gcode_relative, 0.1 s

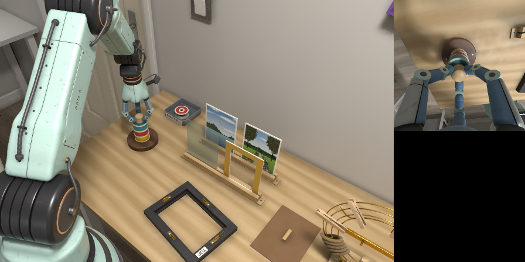R 359 391 119, 0 0 -100, -44 -90 0, 23, tips 0 -21 146, 16 9 146, -17 9 146. Base. Camera 12 -429 841, 43 60 -67, 81 -59 -1

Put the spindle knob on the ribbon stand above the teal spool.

G91 G1 X0.0 Y0.0 Z0.0 A0.0 B-0.1 C2.0 S24.4
M100 (thumb) 0.0 -4.3 1.1
M100 (index) 5.1 2.6 1.6
M100 (middle) -4.8 2.9 1.6
